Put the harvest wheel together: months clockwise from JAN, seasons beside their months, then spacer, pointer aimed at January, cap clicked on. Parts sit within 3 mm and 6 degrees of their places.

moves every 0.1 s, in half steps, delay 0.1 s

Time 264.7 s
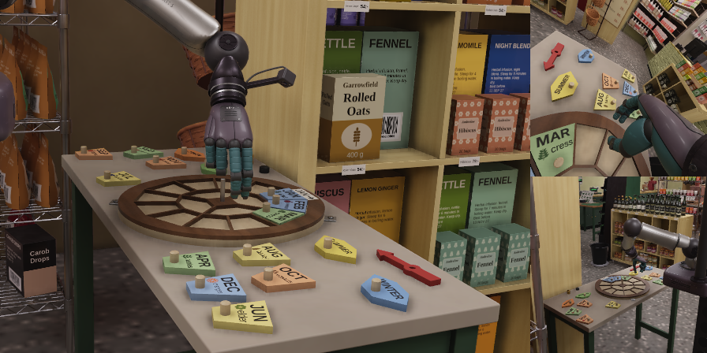C515 R489588548502600499514499401032t515524624i523570625m507571625r490541564l478539559e415488608

R412510353500476504500
R414520359500478504500r500499501
R426528377500480502500r500499501
R443536403500484502500
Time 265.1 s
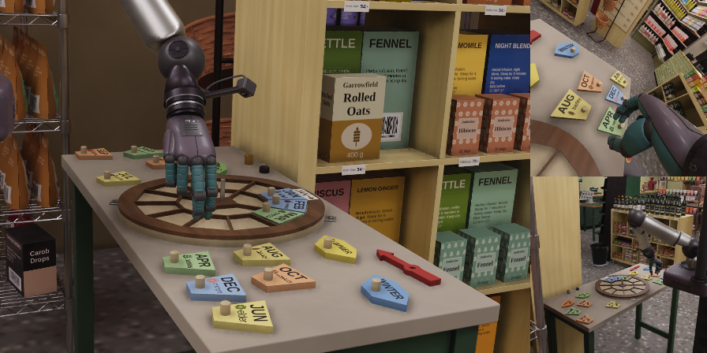C515 R476590525500600500526500404032t515524624i523570625m507571625r490540566l478539559e423478599

R463538438
R480536468
R492526486
R496516494
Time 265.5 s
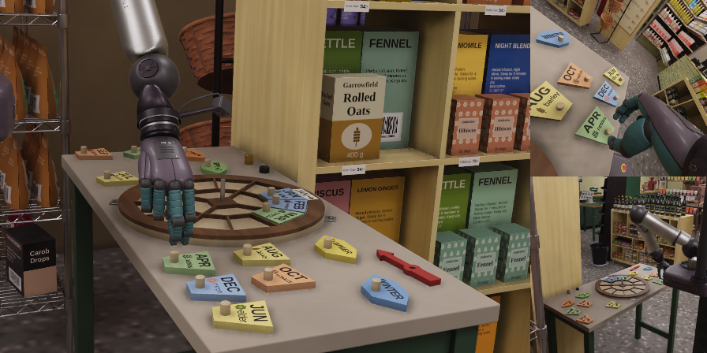C515 R471596517500600500530500405032t515524624i523570625m507571625r490540566l478539559e431477593

hold
R500504498
hold
hold
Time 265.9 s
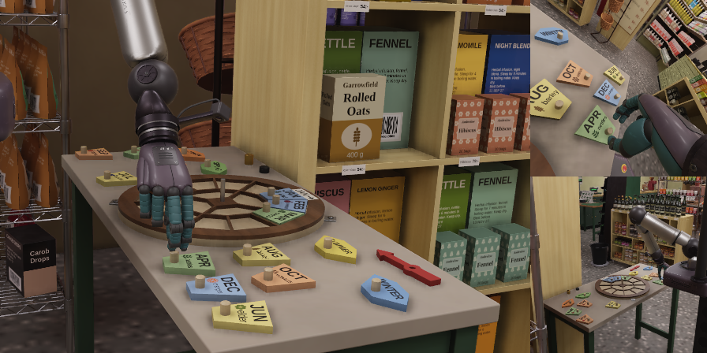C515 R471597517500600500530500405032t515524624i523570625m507571625r490540566l478539559e433479593

hold
R498512500t500505500i500495500m500496500
R498524500
R498532500i500495500m500496500
R498530500t500504500i500495500m500496500
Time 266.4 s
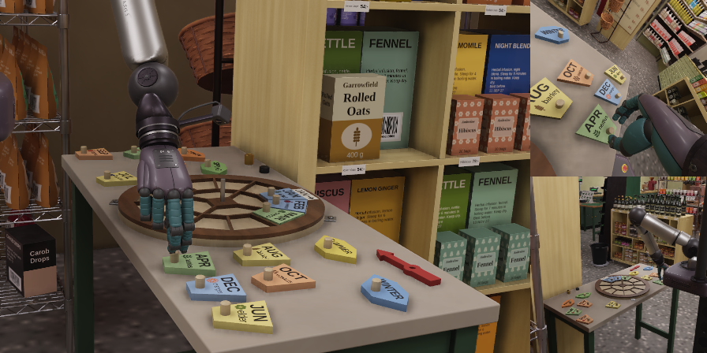C515 R471599517500600500530500405025t515527624i524566625m507568625r490540566l478539559e433480593

R498522500t500504500i500495500m500496500
R498514500i500495500m500496500
Rt500504500i500495500m500495500
R500502498t500504500i500495500m500495500
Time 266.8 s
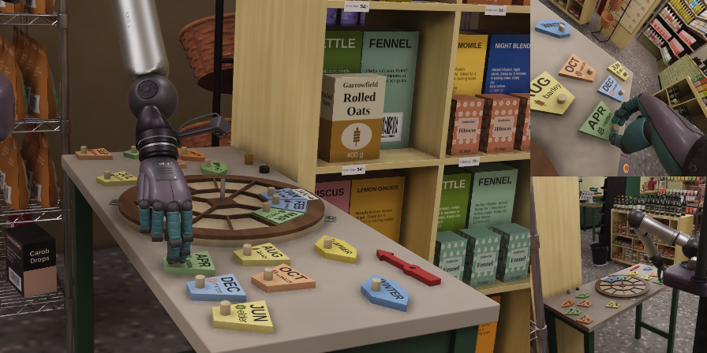C515 R471603517500600500530500405015t515531624i524560626m507563625r490540566l478539559e435484593

Rt500504500i500494500m500495500
Rt500504500i500494500m500495500
Rt500499500i500499499m500495500
Rt500501500i500499499m499500500
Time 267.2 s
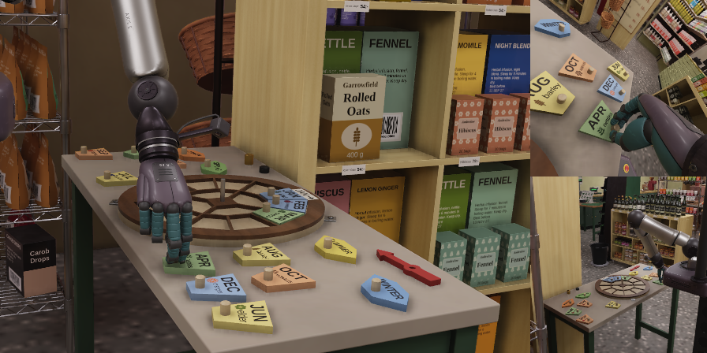C515 R471603517500600500530500405007t515534625i524555626m507557625r490540566l478539559e436484593

R498496498t500507498i499496498m499499499r500500499
R498484498t501512496i499493498m499498498r500500497l501500498
R502462504502506498500t501510497
R508434518502516498500m500496498r500500497l501500497
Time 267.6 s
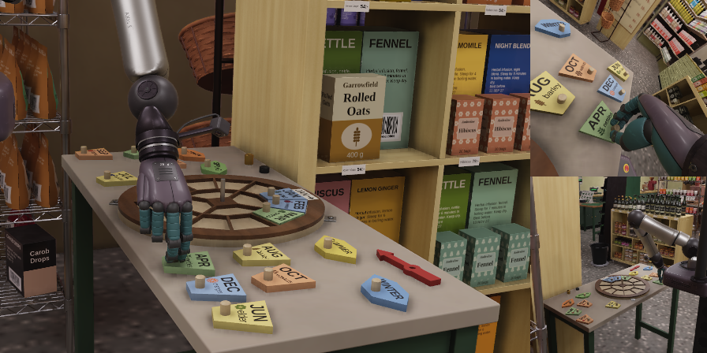C515 R471603517500600500530500405006t515535624i524555626m506557625r490540565l479539559e435483593

R521422542502536496500r500500497
R535424572500558494500r500500497l501500498
R547442599500578490500t501509497i498494498r500500497l500500498
R553464617498592490500t501511497i498493498m500495498r500500497l500500498
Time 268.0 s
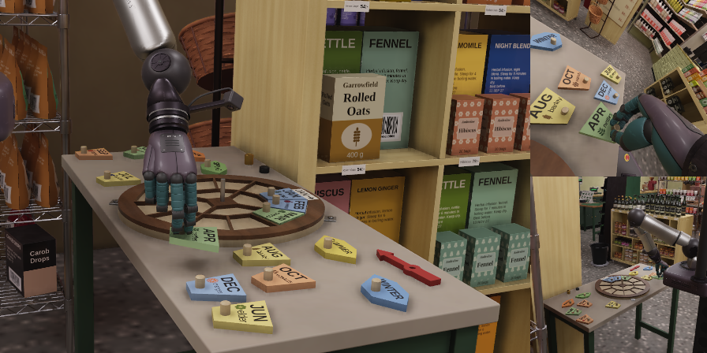C515 R475591525502600500508500400005t515536624i525554626m506556625r490540561l479539555e421484604

R556482625496598490500l500500498
R558494625496600490500r500501497l500501498
R558504625494600492500t502511496l500501498
R558512623494600492500
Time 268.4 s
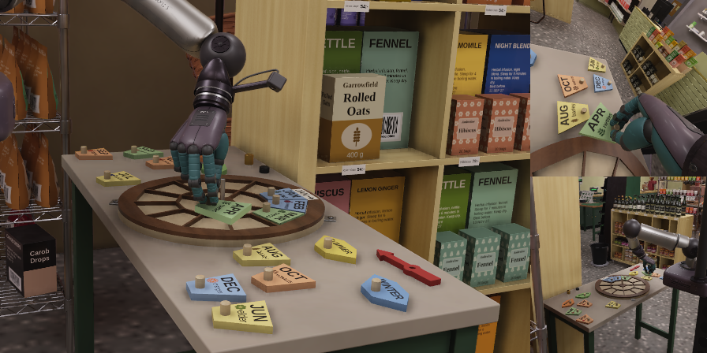C515 R483587542507600496462499407005t515536624i525554626m506556625r490540558l479540553e419495609

R553522611494592494500
R545532591494578496500r499501499l500501499
R531536564496556498500
R516536536
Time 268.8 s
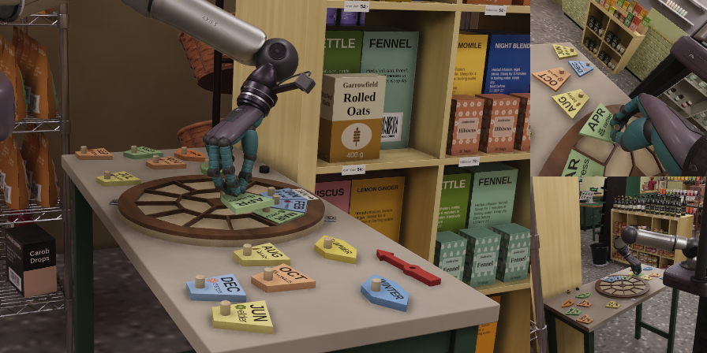C515 R493591563507599487418498442005t515536624i525554626m506556625r490541557l478541551e432507604

R508530514500516500500t502511497r500502499
R502520504
R500512498
hold
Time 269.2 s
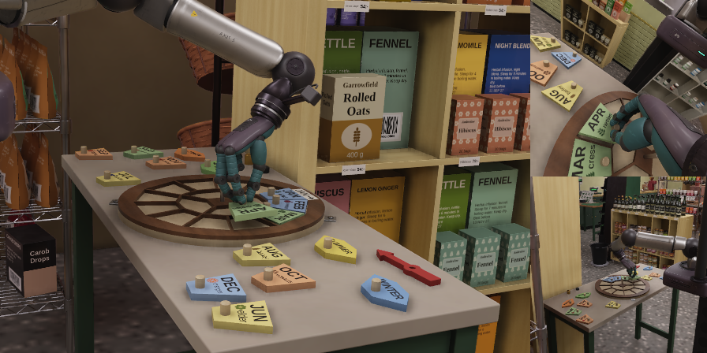C515 R495595566506599485413498451005t515536624i525554626m506556625r490543556l478541551e435510603

R500502498502500498500
hold
hold
hold
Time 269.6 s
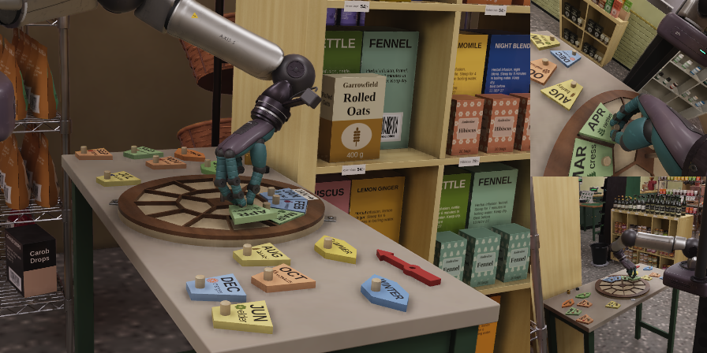C515 R495596566506599486413499451005t515536624i525554626m506556625r490543556l478541551e435510603

R500500498494500500500
R502504500488502500500
R502508502484502502500
R502510500486504502500i497492497
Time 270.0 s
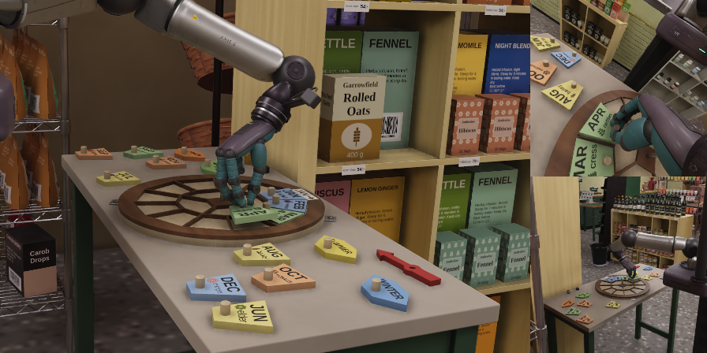C515 R495597566506598481412496452005t515536624i525554626m506556625r490543556l478541551e435512603

R500512500490502500500
R500512498
R498510502
R498508502
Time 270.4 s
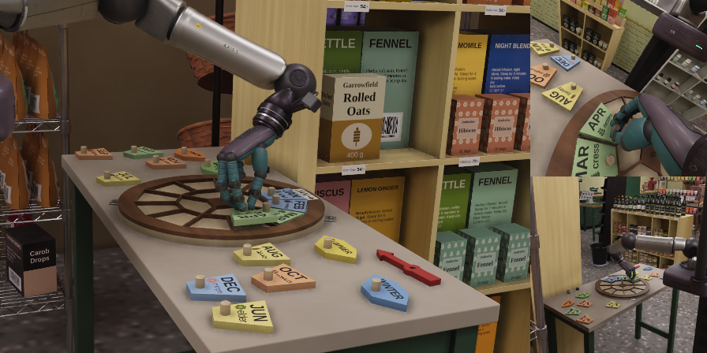C515 R495598566506597477412494453005t515535624i524554626m506556625r490543556l478541551e435515603

R498506498508500504500
R500506494516500508500
R502504492518500508500
R502504492514500506500
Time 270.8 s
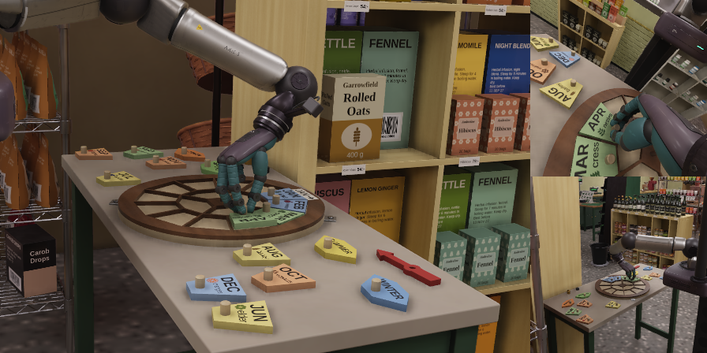C515 R495600566503598483412494453005t515535624i524554626m506556625r490543556l478541551e438514601

R500502494508500504500
R500500496
hold
hold
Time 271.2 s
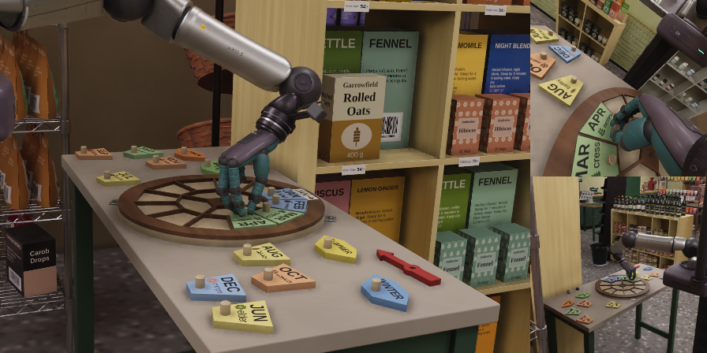C515 R495600566501599486412494452005t515535624i524554626m506556625r490543556l478541551e439514600

R500500498t502509498i499494498m500497499
R500502498t501503499i500498499m500499499
Rt500499500i500501500m500501500
R498498498t500496500i500503500m500503500
R498490498t500494500i499505500m500505500
R498476500500498500500t500486500i501515499m500514500r500498504l500500503
R490452510500490500500t500489500i499515499m500511500r500499504l500499503e476474516
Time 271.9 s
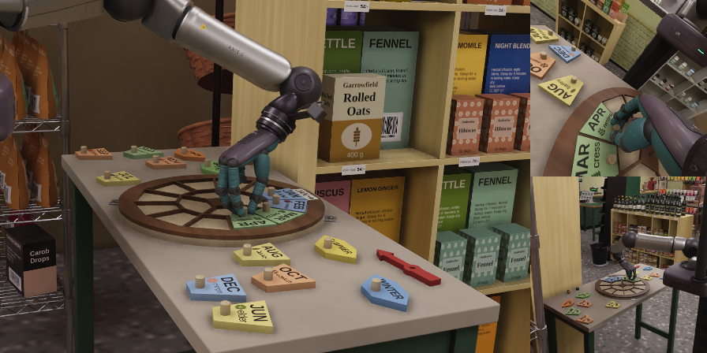C515 R495600566501599486412494452011t515532624i524557626m506559625r490543556l478541551e439514600

R480432528502476500500t500494500i500510499r500498507l501498506e450462533
R461434560502454500500i500503500l500499503
R445446591504432500500t500501500i500499500r500500504l500500503
R431466613504416502500r500500502l500500502
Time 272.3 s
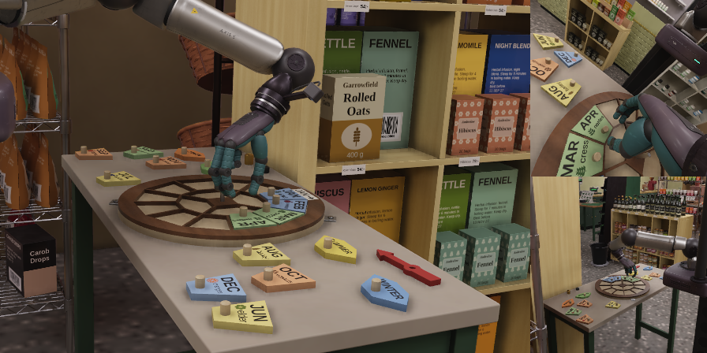C515 R492590572503599488421495439033t515523624i524571625m506570625r490540563l478540556e426506608

R424482623504406502500t500501500r500500502
R420494627502402504500r500500502
R420498627502400502500r500500502l501500501e340480536
R422500629502400504500e346482522
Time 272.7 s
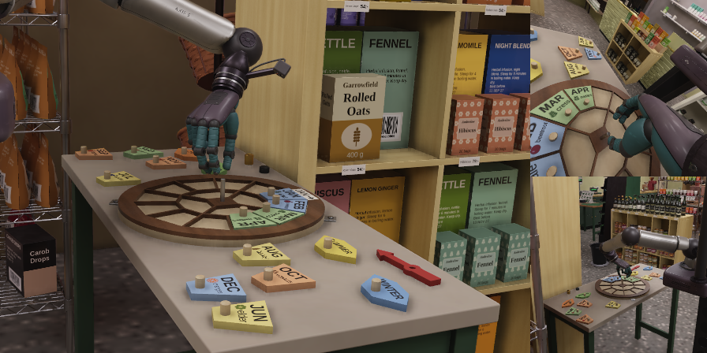C515 R481587590507599492456496410032t515523624i524570625m506570625r490541565l478540558e407501615

R422498629502400504500
R422498629502402504500l500499501
R422498629502402504500
R422498629500402504500
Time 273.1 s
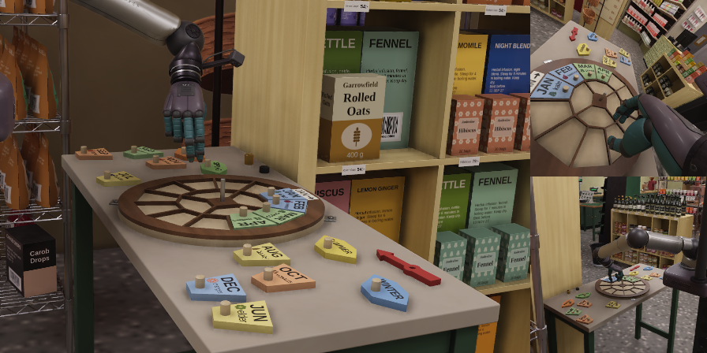C515 R469587612508600497512497401032t515524624i524570625m506570625r490541566l479539559e383497617

R422498631500400504500
R422500631500400504500
R422498631500400504500
R422498631498400504500e436486479
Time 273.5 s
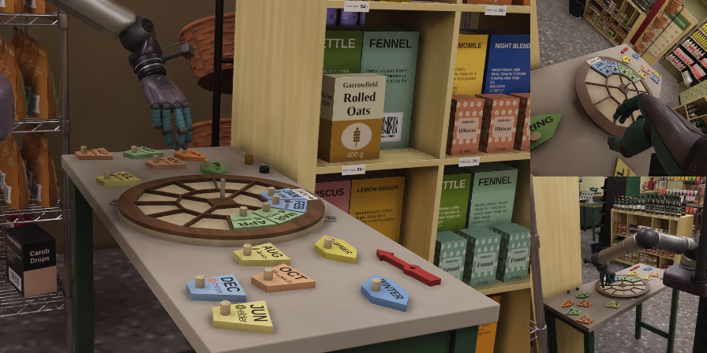C515 R456587634505600501563498422032t515524624i524570625m506570625r490541566l479539560e366493614

R422498631498402502500
R422500631498402502500
R422502629498402502500
R424510629498402502500
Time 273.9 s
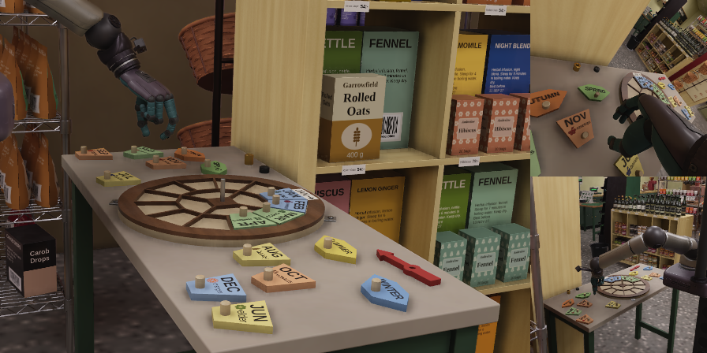C515 R444588656502600502595498468032t515524624i524570625m506570625r490541566l479539560e357491611

R426518625498404502500
R435528609498418502500
R449534585498434502500
R469538552500458500500
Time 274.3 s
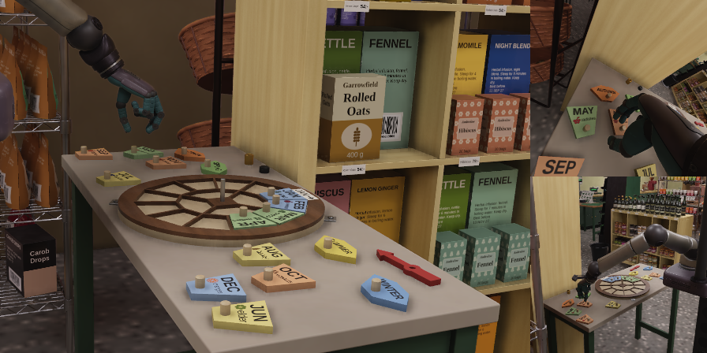C515 R431590676500600500598500522032t515524624i524570625m506570625r490541566l479539560e358489611

R484536526
R494526508502492500500
R498516502
R500506498
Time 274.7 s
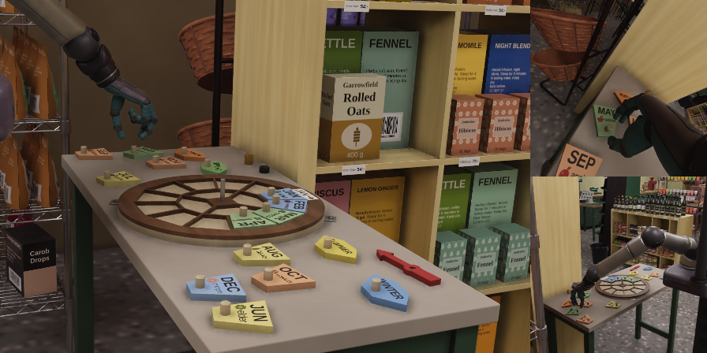C515 R427596683500600500592500539032t515524624i524570625m506570625r490541566l479539560e360492612

hold
hold
R502512500t500505500i500496500m500496500
R504526502
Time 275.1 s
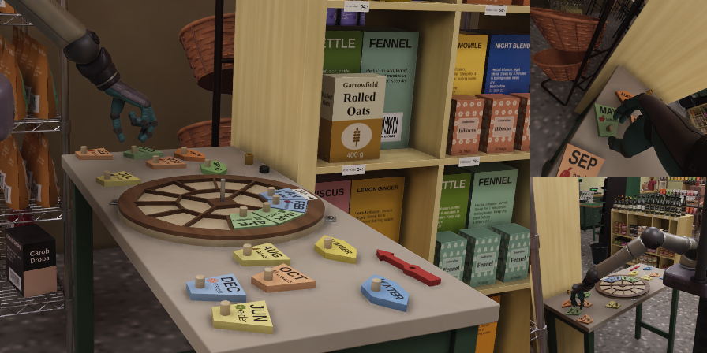C515 R427597683500600500592500539032t515524624i524570625m506570625r490541566l479539560e361492613

R504532500i500496500m500496500
R504530498t500504500i500496500m500496500
R502520498t500504500i500496500m500496500
R500514498t500504500i500496500m500496500
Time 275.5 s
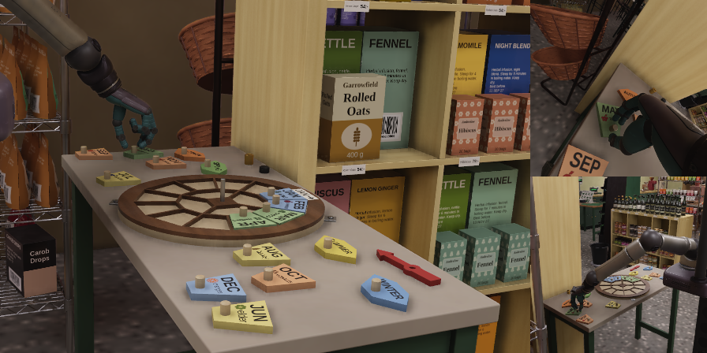C515 R428602684500600500592500539022t515529624i524565625m506565625r490541566l479539560e361496614

Rt500504500i500496500m500496500
Rt500504500i500496500m500496500
Rt500504500i500496500m500496500
Rt500499500i500495500m500496500
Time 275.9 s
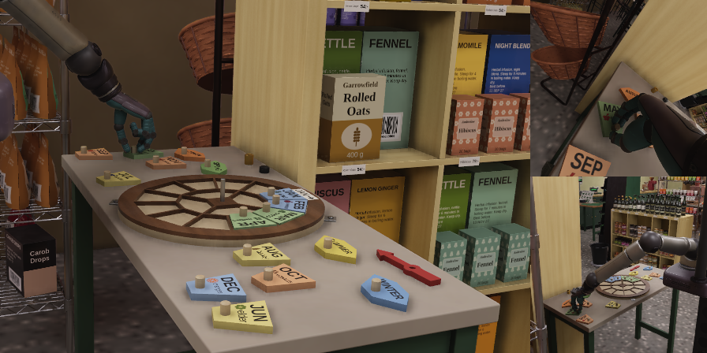C515 R428604684500600500592500539013t515533625i524560625m506560625r490541566l479539560e361497614

Ri500495500m500495500
Rt500503499i500499500m500499500
Rt501509498i500499499m500500499r500500499l500500499
Rt501514496i499498498m500499498r500500497l501500498
